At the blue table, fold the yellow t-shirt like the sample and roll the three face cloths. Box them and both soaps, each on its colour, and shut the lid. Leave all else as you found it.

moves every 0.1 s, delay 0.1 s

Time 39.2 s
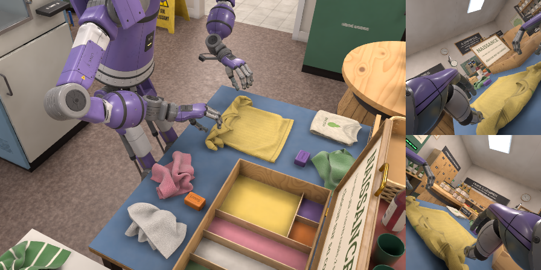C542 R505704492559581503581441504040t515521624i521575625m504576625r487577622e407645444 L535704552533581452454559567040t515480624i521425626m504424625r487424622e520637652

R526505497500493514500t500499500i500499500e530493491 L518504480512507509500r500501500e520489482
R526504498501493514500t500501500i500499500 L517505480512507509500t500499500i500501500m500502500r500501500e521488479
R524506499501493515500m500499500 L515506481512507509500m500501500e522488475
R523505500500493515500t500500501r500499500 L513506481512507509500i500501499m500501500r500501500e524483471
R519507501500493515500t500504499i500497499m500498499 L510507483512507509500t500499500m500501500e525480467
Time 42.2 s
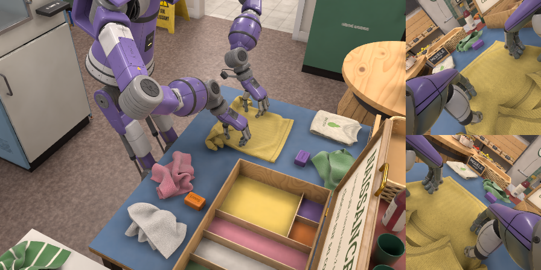C542 R526721495500600502594501467035t515522624i521572625m504572625r488573622e457644448 L545720533499600499416500554036t515479624i521428625m504428625r488427622e543632609

R500500501498511500500 L498501500501488499500
R498501501499507500500 L498500501501493499500
R496500502 L495500502
R493500504 L493500503e500499499
R490500505 L490500505500500500500e500499501
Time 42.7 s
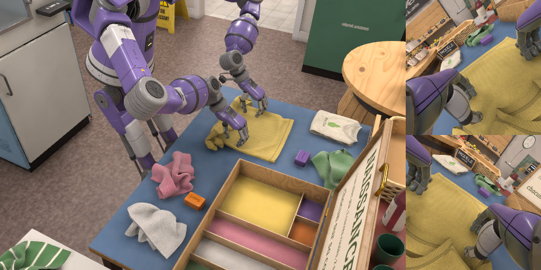C542 R524721496501600500590500456035t515522624i521572625m504572625r488573622e458646450 L543721534500600500410500544036t515479624i521428625m504428625r488427622e542634607

R488500506 L489500506
R486501507 L486501508
R485500508 L485500508
R482500509 L482500509
R481500509 L482500509
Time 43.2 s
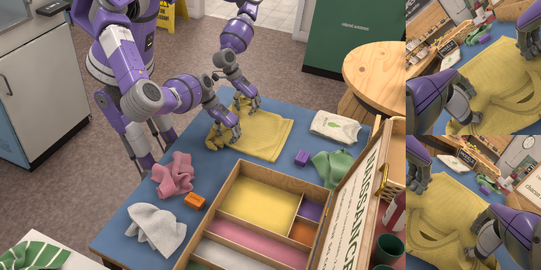C542 R517721499501600500590500456035t515522624i521572625m504572625r488573622e455648450 L536720537500600500410500544036t515479624i521428625m504428625r488427622e541636609

R481500510e496503500 L481501509e499504502
R482501509 L482500509e499503501
R486500508 L485500508e499503501
R489500506 L489500506
R494500504
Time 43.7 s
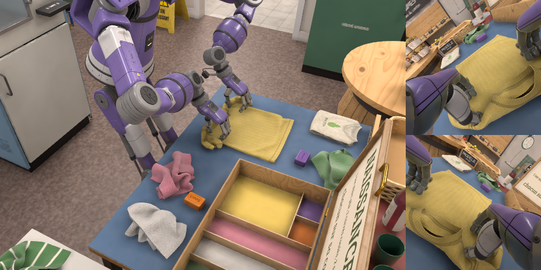C542 R509720503501600500590499457035t515522624i521572625m504572625r488573622e453650450 L527720541500600500410500544036t515479624i521428625m504428625r488427622e540638610

L498500501
L500500500
hold
hold
hold
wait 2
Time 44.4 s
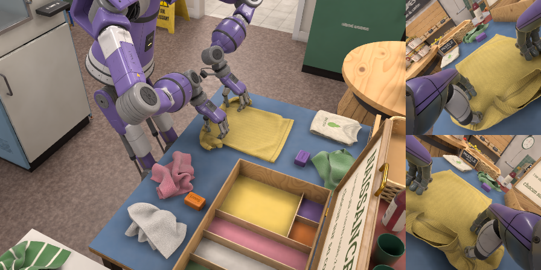C542 R508721504500600500590500456035t515522624i521572625m504572625r488573622e453650450 L527721542500600500410500544036t515479624i521428625m504428625r488427622e540639610

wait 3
R497500501 L497500501
R493500503 L494500503
R489500505 L490500505
R488500506 L488500507
R487500506 L486501508
R486500507 L486501507
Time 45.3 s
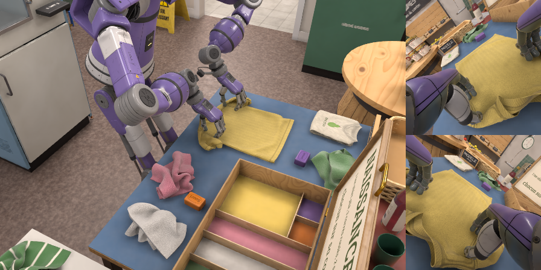C542 R504721505501600500590500456035t515522624i521572625m504572625r488573622e451651450 L523720543500600500410500544036t515479624i521428625m504428625r488427622e540640611

R485500507e498504502 L486500507e498504499
R486500507e499503502 L485500507e498504498
R487500507 L486500507
R487500507 L486500507
R488501506 L490500505
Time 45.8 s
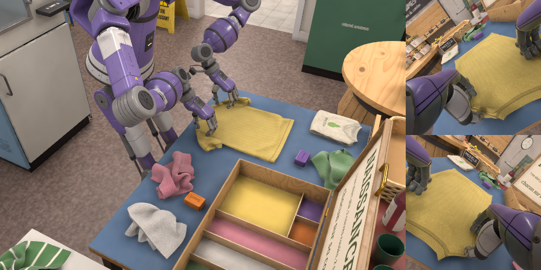C542 R497720509501600500590500456035t515522624i521572625m504572625r488573622e449654451 L515721547500600500410500544036t515479624i521428625m504428625r488427622e538644612

R491501504 L492501504
L496500502
R499500501 L498500501
hold
hold
